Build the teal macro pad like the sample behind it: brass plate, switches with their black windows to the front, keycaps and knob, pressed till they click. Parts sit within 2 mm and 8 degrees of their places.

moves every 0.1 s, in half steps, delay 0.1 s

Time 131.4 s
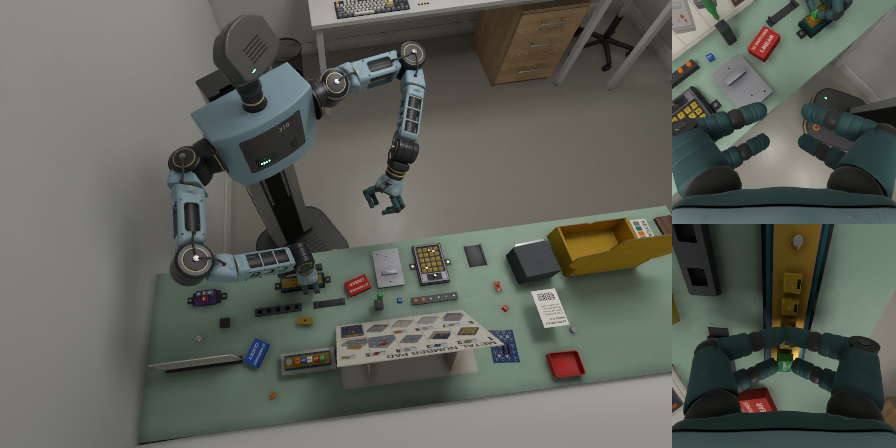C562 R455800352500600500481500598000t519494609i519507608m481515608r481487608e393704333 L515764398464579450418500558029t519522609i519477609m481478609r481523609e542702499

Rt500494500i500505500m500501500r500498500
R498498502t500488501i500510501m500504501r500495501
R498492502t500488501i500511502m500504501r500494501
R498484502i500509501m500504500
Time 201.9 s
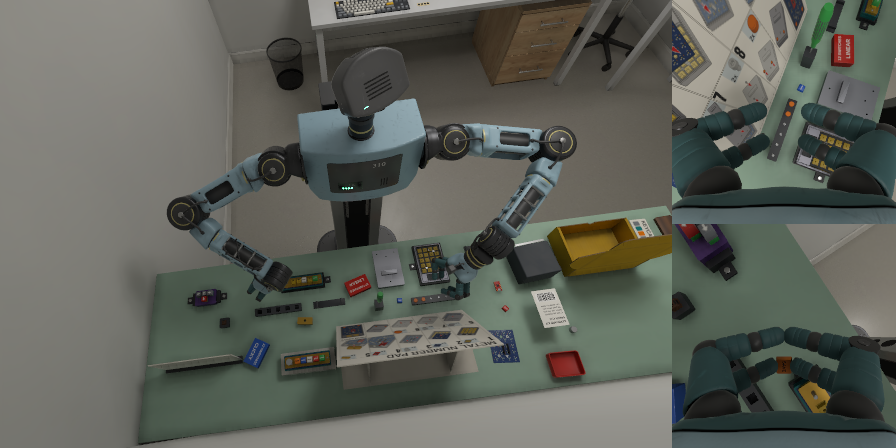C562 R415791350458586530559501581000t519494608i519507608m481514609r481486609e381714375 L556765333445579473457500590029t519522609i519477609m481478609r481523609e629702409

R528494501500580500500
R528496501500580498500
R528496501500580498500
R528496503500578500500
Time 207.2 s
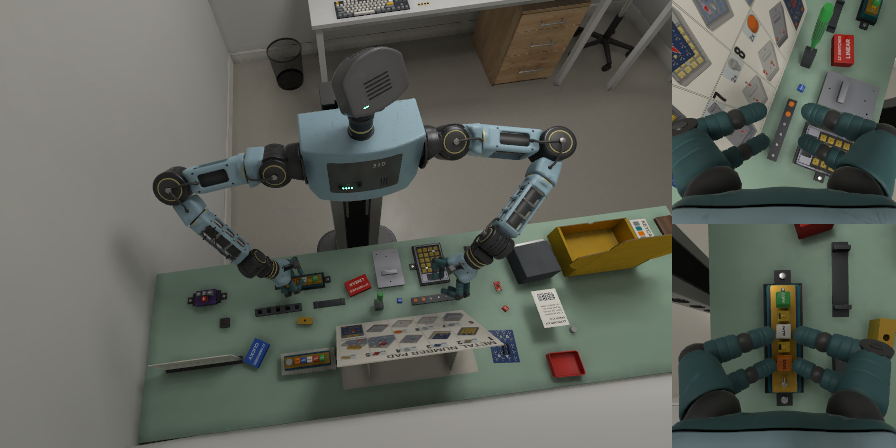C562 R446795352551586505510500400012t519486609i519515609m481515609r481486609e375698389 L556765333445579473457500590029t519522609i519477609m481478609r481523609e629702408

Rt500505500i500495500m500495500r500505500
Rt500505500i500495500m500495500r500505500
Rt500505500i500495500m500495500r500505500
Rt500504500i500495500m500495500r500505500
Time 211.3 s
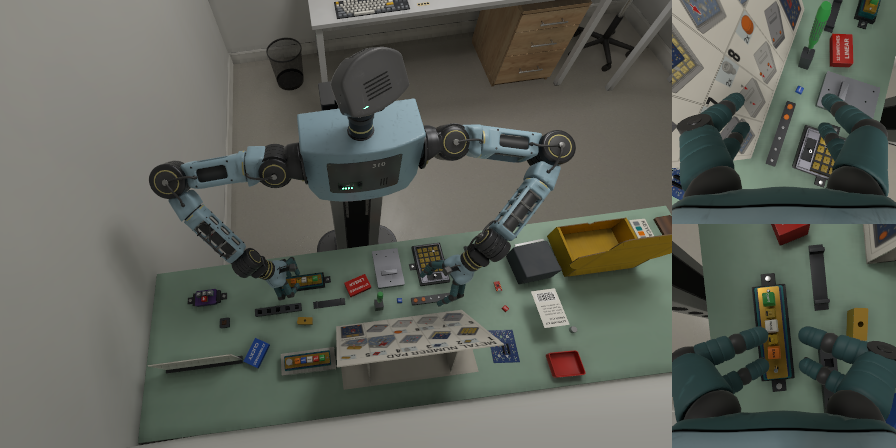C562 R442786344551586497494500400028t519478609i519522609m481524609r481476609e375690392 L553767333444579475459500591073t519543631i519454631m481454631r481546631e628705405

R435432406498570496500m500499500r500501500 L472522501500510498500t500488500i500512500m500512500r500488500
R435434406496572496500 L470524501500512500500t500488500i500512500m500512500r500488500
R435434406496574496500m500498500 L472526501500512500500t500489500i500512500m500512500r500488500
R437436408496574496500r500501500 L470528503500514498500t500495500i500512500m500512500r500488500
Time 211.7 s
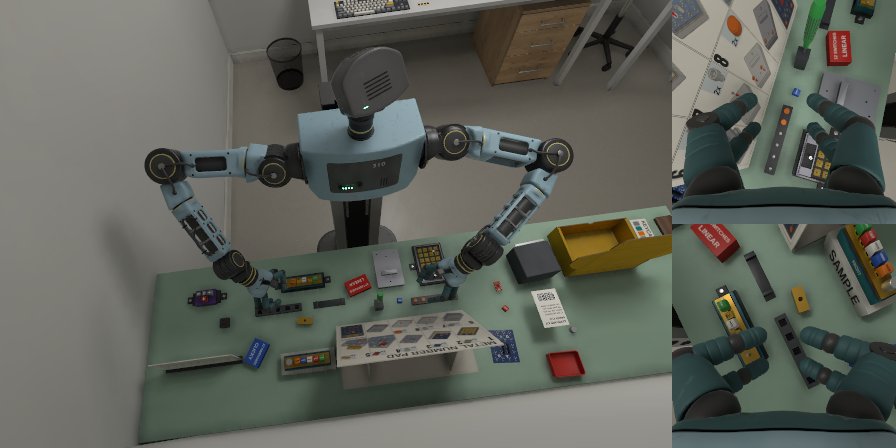C562 R432775328548585477457500410028t519478609i519522609m481524609r481477609e376683396 L548771333443580479465500594043t519527631i519468631m481468631r481532631e627709401

R439436408496576496500 L466530503500514498500t500496500i500505500m500505500r500495500
R437436406496574498500m500499500r500501500 L464530503500516498500i500505500m500505500r500494500
R438436404496574498500 L462530503500516498500t500496500i500504499m500504499r500495499
R438434404494570498500r500501500 L462532503500518498500t500499500i500501500m500501500r500499500
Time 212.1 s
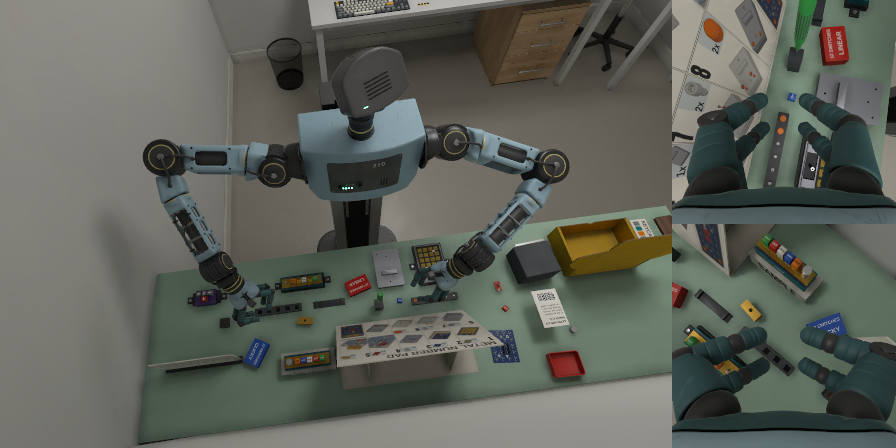C562 R421764312536584458424500435028t519478609i519522609m481522609r481478609e376680396 L543776333442580484473500596029t519522631i519476631m481476631r481524631e625714396

R438434404494566498500 L464532503500518498500i500501500m500501500r500499500
R443440414494554500500 L464534503500518498500t500501500
R451450426496542500500 L464532503500516498500
R468466453498528500500 L464534501500516498500
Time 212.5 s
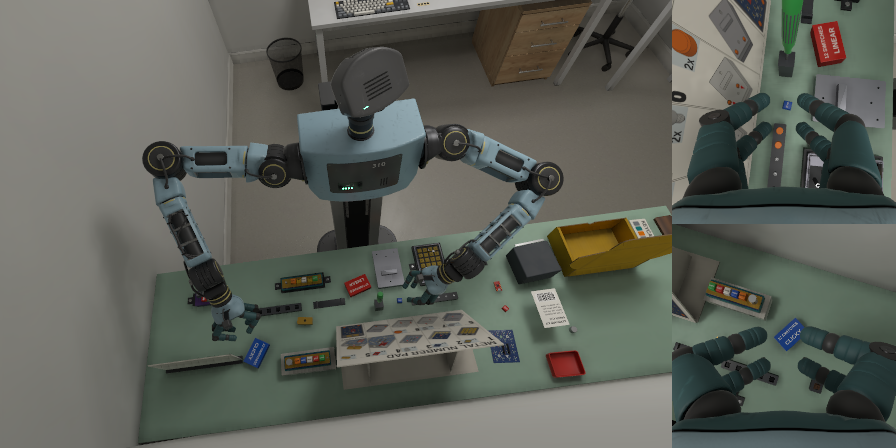C562 R411754297520582447406500465028t519478609i519522609m481522609r481478609e376683393 L537781333442581490483500598027t519521631i519478631m481478631r481522631e621719390

R483482475 L466532503500516498500
L470532503500514498500
L474528503498512498500
L478526503498510498500
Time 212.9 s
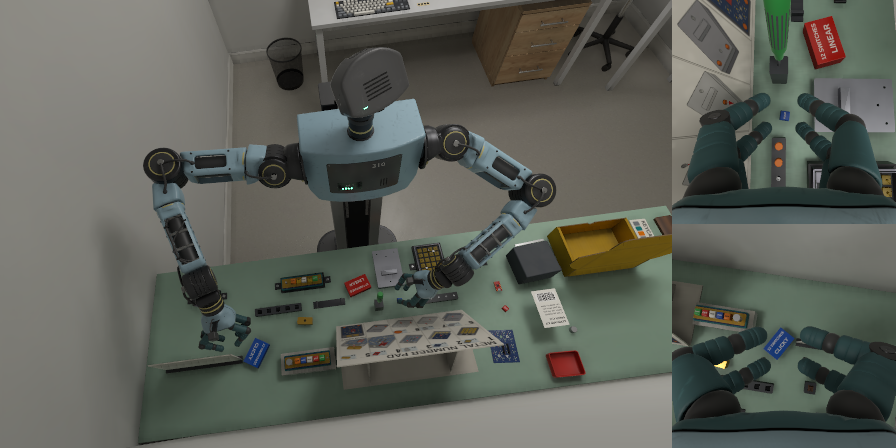C562 R408751292515582445404500474028t519478609i519522609m481522609r481478609e376685392 L531787334442581495491499600027t519522631i519478631m481478631r481522631e618723386

L480526501498508498500
L482524501500506500500
L486524501500506500500
L492520502
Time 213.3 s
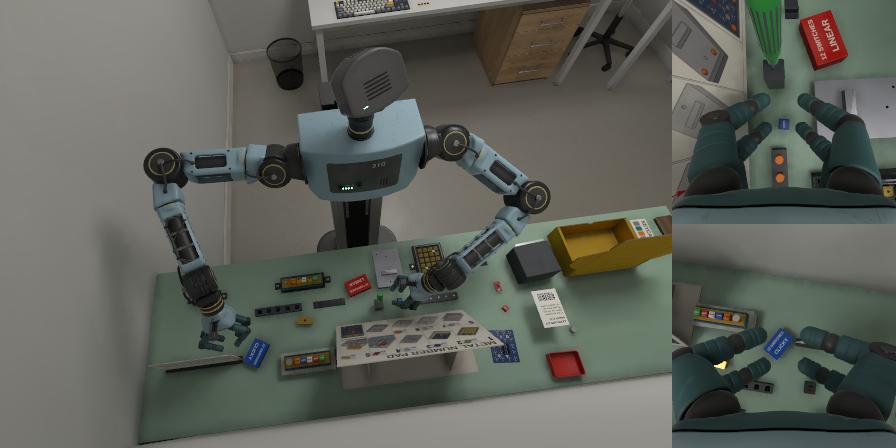C562 R408751292515582445404500474028t519478609i519522609m481522609r481478609e376685392 L528791334443582498496500600027t519522631i519478631m481478631r481522631e615726383

L496518502
L498516502
L498516502500502500500
L498512502
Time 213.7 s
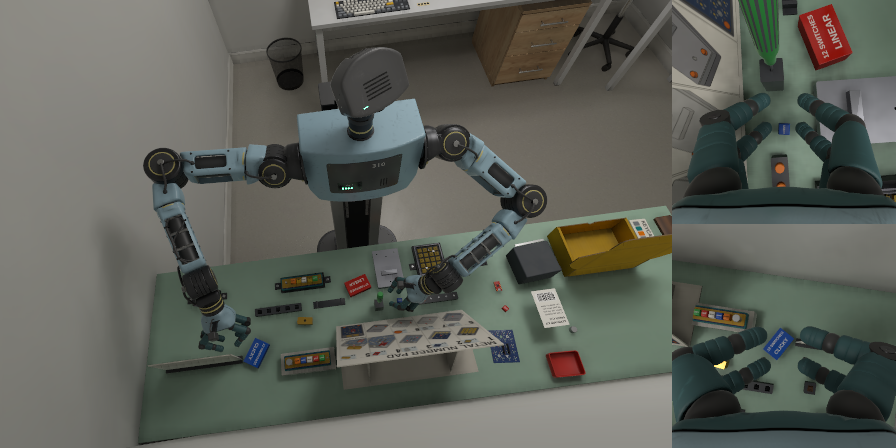C562 R408751292515582445404500473028t519478609i519522609m481522609r481478609e376685392 L527794334443582499497500600027t519522631i519478631m481478631r481522631e614727382

hold
hold
hold
hold
hold
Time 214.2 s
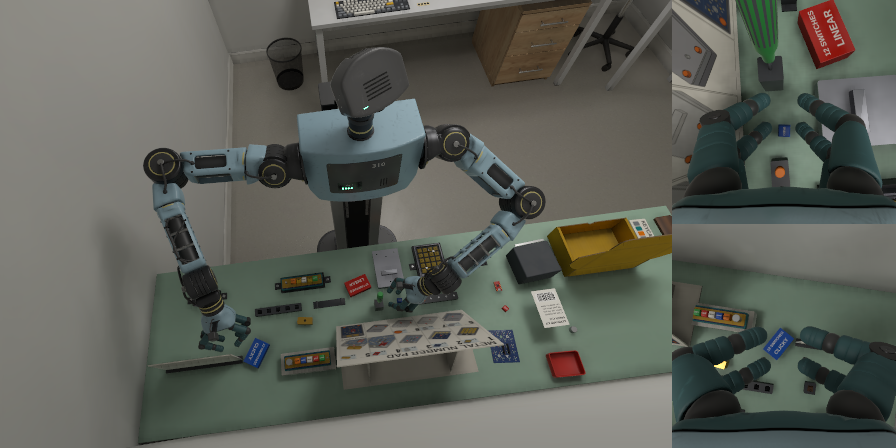C562 R408751292515582445404500473028t519478609i519522609m481522609r481478609e376685392 L526795334443582499498500600027t519522631i519478631m481478631r481522631e613728382

R502498504 L504500502
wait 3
L502498502
hold
hold
L502508504498506488500
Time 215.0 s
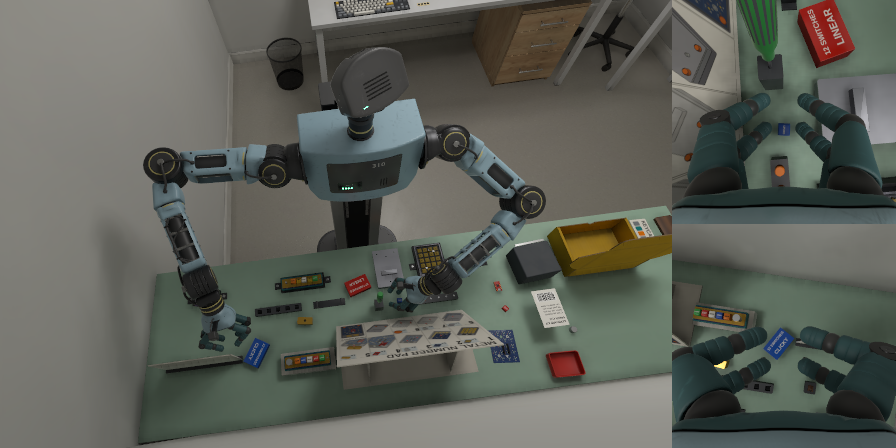C562 R408751292515582445404500473028t519478609i519522609m481522609r481478609e376684392 L527795334443582499498500600027t519522631i519478631m481478631r481522631e614728382

L502516504499510478500
L502522504499510478500
L502524502
L502520502
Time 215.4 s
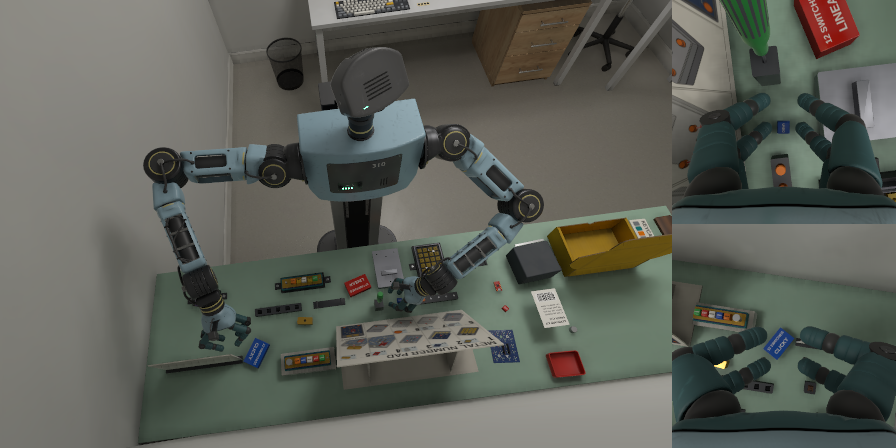C562 R408751292515582445404500473028t519478609i519522609m481522609r481478609e376684392 L527799334451587501503500600027t519522631i519478631m481478631r481522631e611729379

L502516502
hold
hold
hold
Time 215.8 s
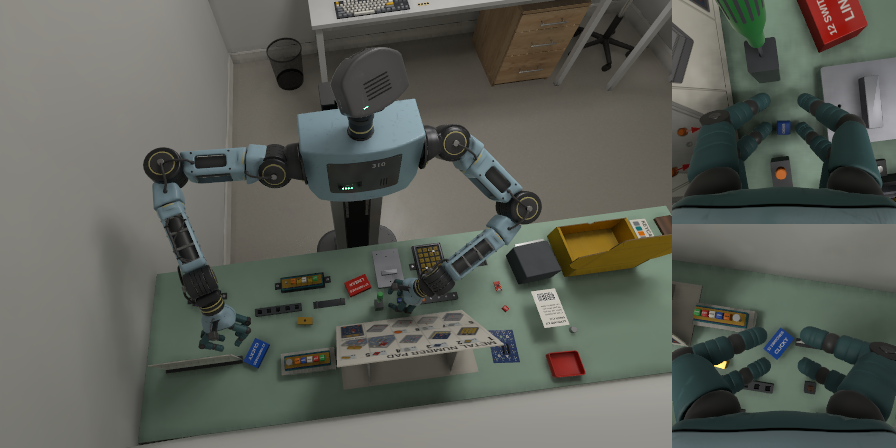C562 R408751292515582445404500473028t519478609i519522609m481522609r481478609e376684392 L527800334452588501503500600027t519522631i519478631m481478631r481522631e611729379

R502498502 Lt500495500i500505500m500505500r500495500
hold
Lt500495500i500505500m500505500r500495500
Lt500495500i500505500m500505500r500495500
Lt500495500i500505500m500505500r500495500
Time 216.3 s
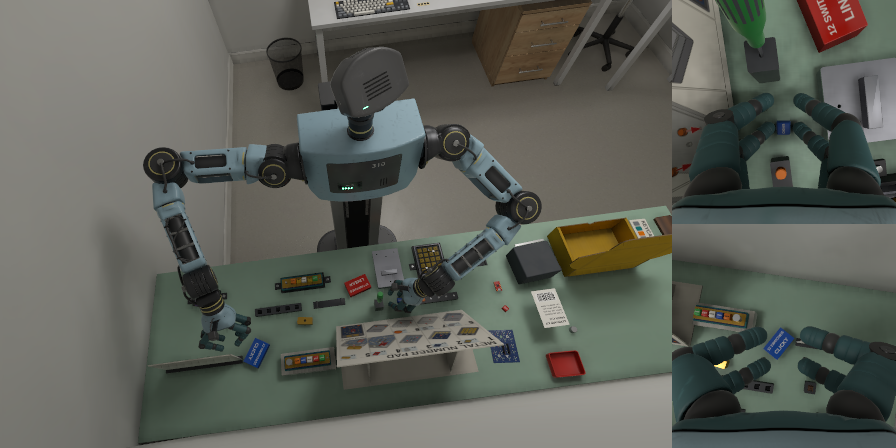C562 R408751292515582445404500473028t519478609i519522609m481522609r481478609e376684392 L527800334452588501503500600016t519515631i519484631m481483631r481517631e611729379

Lt500495500i500505500m500505500r500495500
Lt500495500i500505500m500505500r500495500
Lt500495500i500505500m500501500r500499500
Lt500495500i500505500
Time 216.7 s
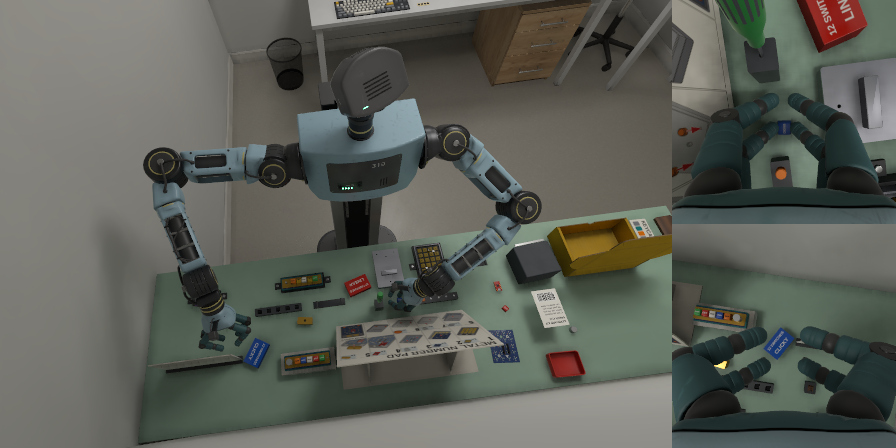C562 R408751292515582445404500473028t519478609i519522609m481522609r481478609e376684392 L527800334452588501503500600004t519509631i519489631m481486632r481515632e611729379

Lt500495500i500505500m500500499
L502502502i500505500
Lt500498499i500504498m500506498r500493498
Lt500498498m500507498
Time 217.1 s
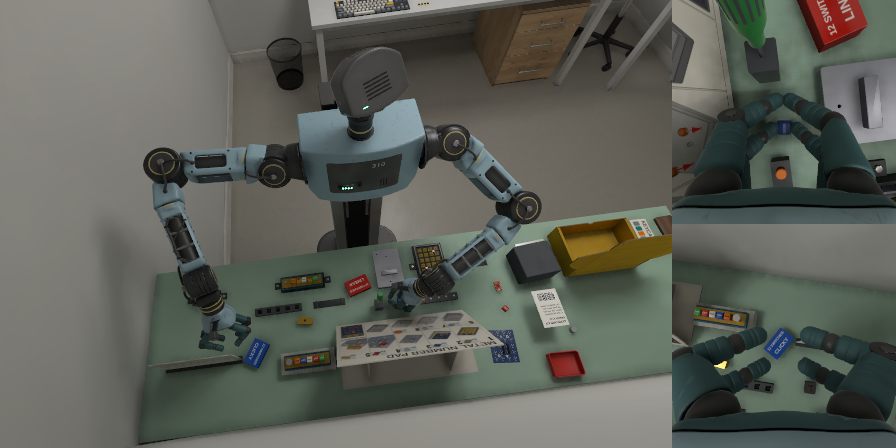C562 R408751292515582445404500473028t519478609i519522609m481522609r481478609e376684392 L527800334452588501503500600000t519506631i519493631m481487631r481514631e611729379

hold
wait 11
L502490500
L502478500
L504456500
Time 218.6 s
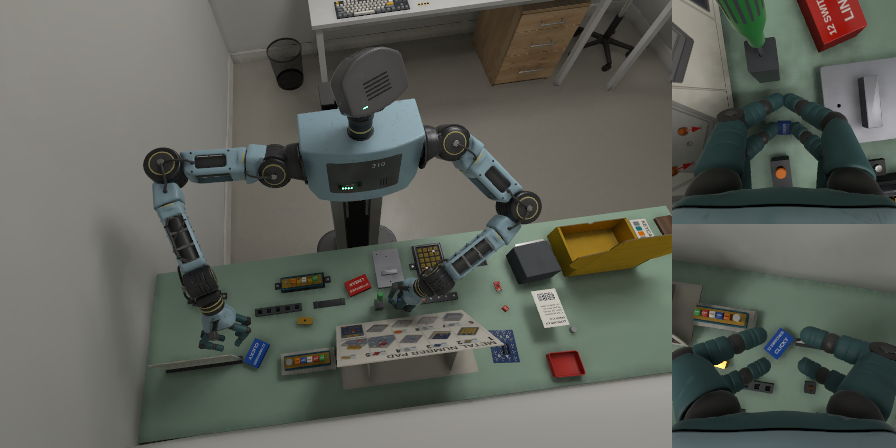C562 R408751292515582445404500473028t519478609i519522609m481522609r481478609e376684392 L527799334452588501503500600000t519506630i519493631m481487631r481514631e611729379

L510436498
L524412493
L537392483
L551380478e534440509
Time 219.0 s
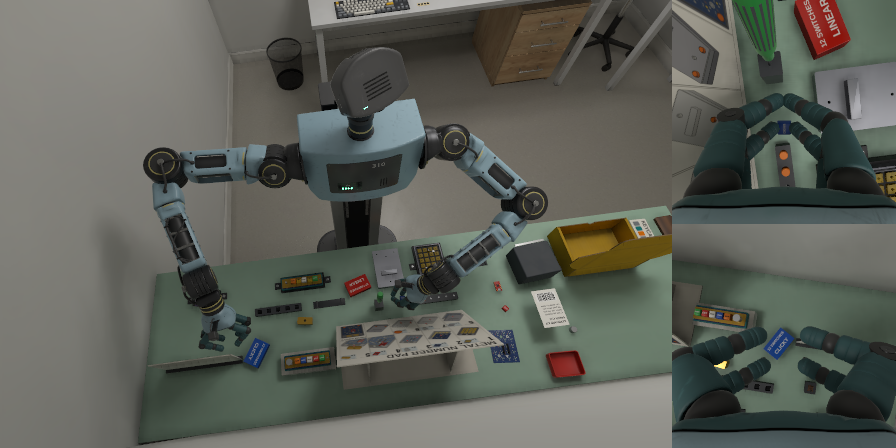C562 R408751292515582445404500473028t519478609i519522609m481522609r481478609e376684392 L531784332452588501503501600000t519506630i519493631m481487631r481514631e615723380

L559376472
L565376470
L567378470
L567382470
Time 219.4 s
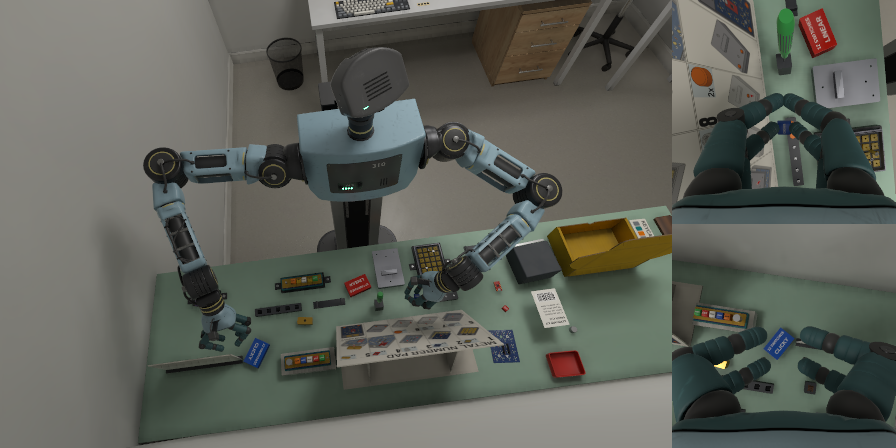C562 R408751292515582445404500473028t519478609i519522609m481522609r481478609e376684392 L541765327452588501503501600000t519506630i519493631m481487631r481514631e620714382

L563392472
L545422482
hold
hold
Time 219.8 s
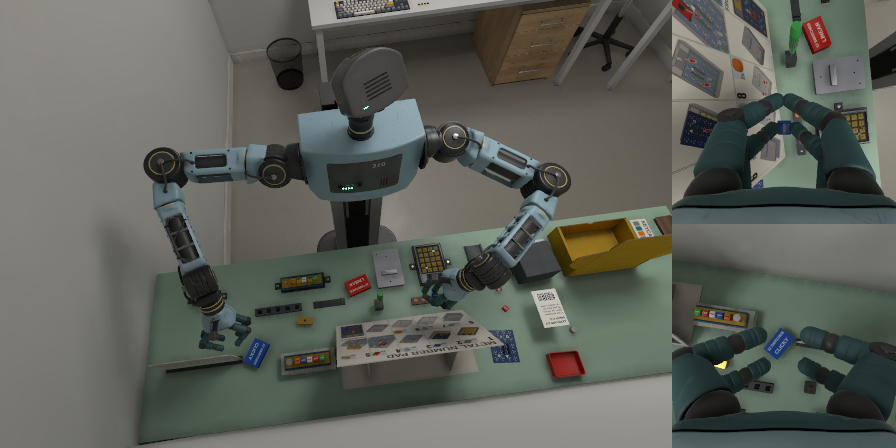C562 R408751292515582445404500473028t519478609i519522609m481522609r481478609e376684392 L548753324452588501503500600000t519506630i519493631m481487631r481514631e622709384

hold
hold
hold
B499500498
B497498490
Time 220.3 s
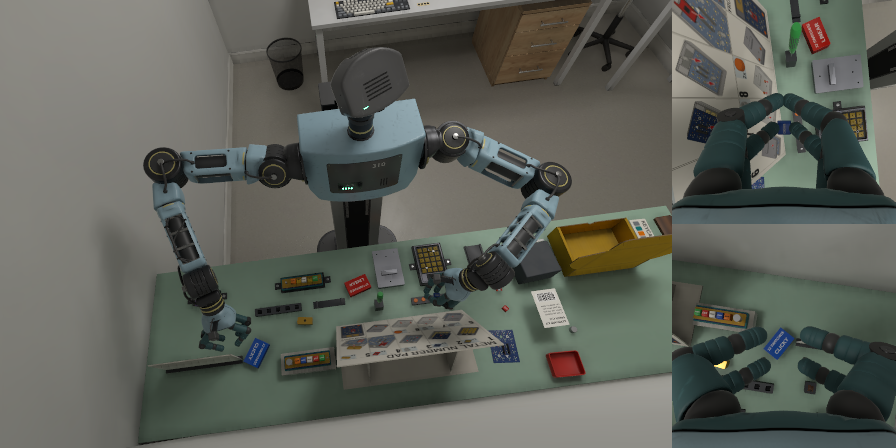C562 R408751292515582445404500474028t519478609i519522609m481522609r481478609e376684392 L548753324452588501503500600000t519506630i519493631m481487631r481514631e622709384

B493497479
B490495468
B486494459
L498498504 B483492449
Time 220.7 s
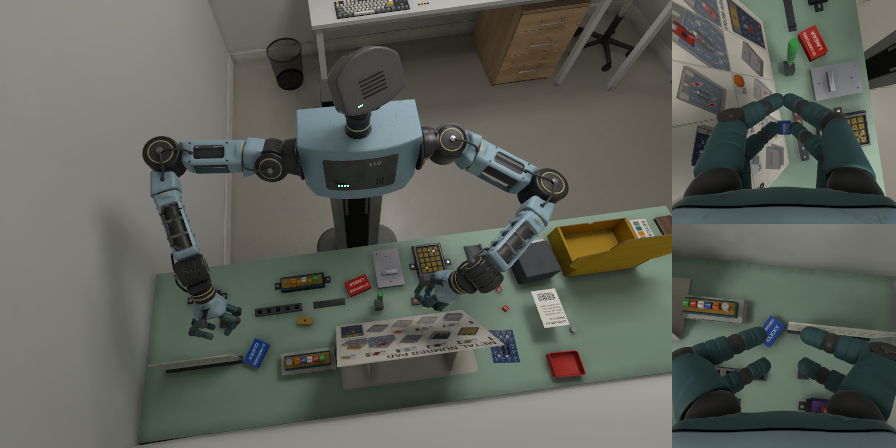C562 R395751304510582444402500482028t519478609i519522609m481522609r481478609e371684407 L537753324452588506512500599000t519506630i519493631m481487631r481514631e616709377

B480492441
L500498502 B478491434
B476490428
B475489423
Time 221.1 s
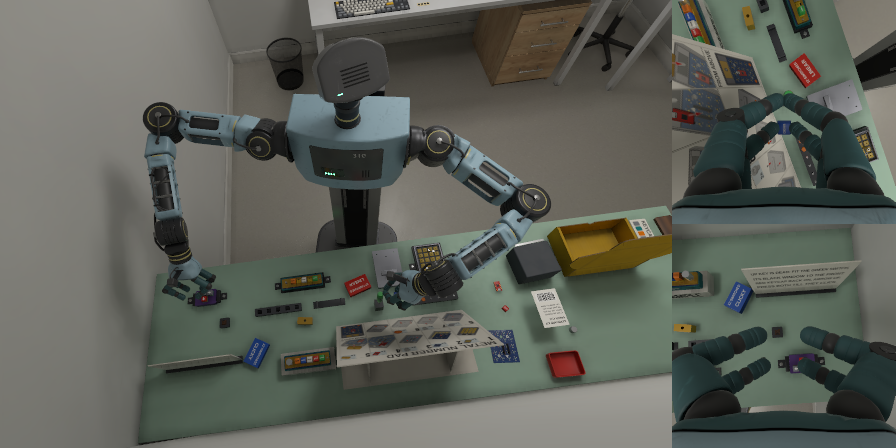C562 R370751336499582443400500501028t519478609i519522609m481522609r481478609e366684441 L513753327454588515531500595000t519506630i519493631m481487631r481514631e600709365

B474489421
B473490420
B473490420
B473489421
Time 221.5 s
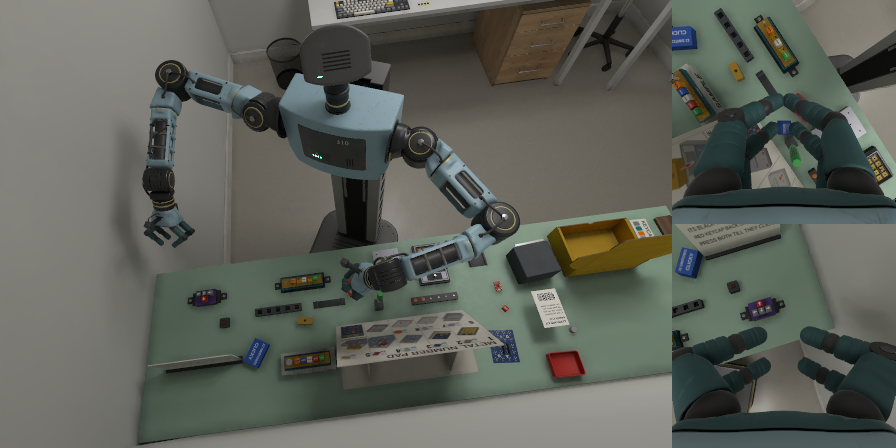C562 R345751386484582445404500528028t519478609i519522609m481522609r481478609e369684483 L481752340460588526555500584000t519506630i519493631m481487631r481514631e578709354

R504496500500500502500 B475489424
B477490429
B479492435
B481492443
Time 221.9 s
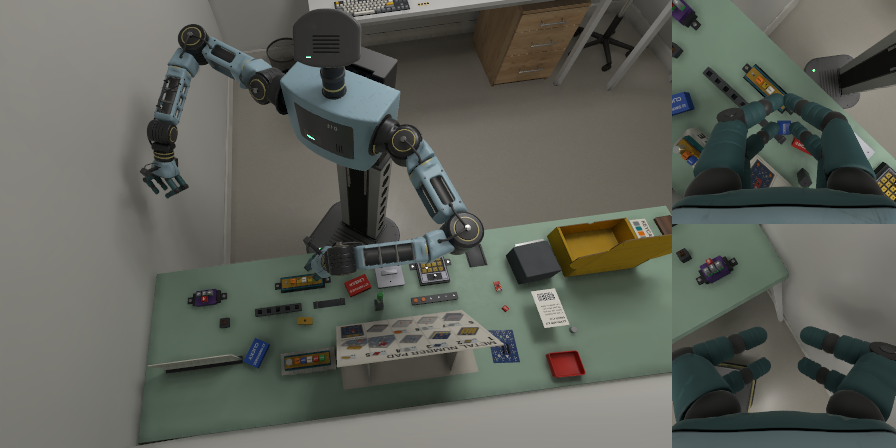C562 R336751424474582449411500545028t519478609i519522609m481522609r481478609e379684519 L461752354465588533569500572000t519506630i519493631m481487631r481514631e556709348

R506498500 B484493452
B487494461
B490496471
B494497482
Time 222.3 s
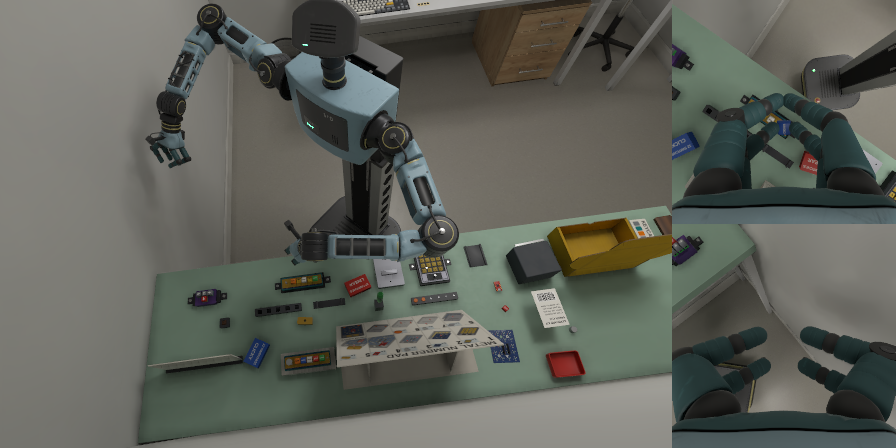C562 R335751451467582452417499556028t519478609i519522609m481522609r481478609e389684539 L450752365470588537578500563000t519506630i519493631m481487631r481514631e544709348

B498499492
hold
hold
hold
